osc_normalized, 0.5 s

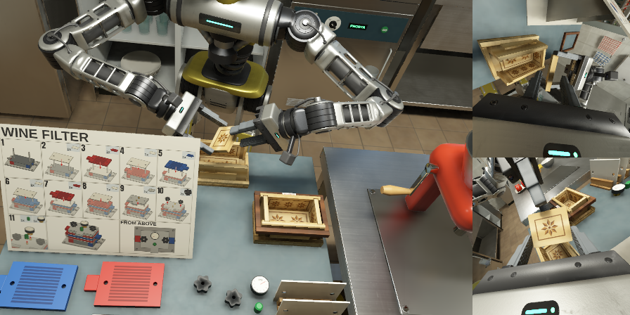R 386 80 164, 2 92 -39, 97 -12 -22, 74. L 394 143 197, -2 -79 -61, 11 -61 78, 36. Base. Camera 1053 222 883, -65 -8 -76, -25 96 12

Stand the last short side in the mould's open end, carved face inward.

[0.000, 0.000, 0.000, 0.000, 0.000, 0.000, -0.17, 0.000, -0.109, -0.085, 0.006, 0.000, 0.000, 0.34, 0.000, 0.000, 0.000]
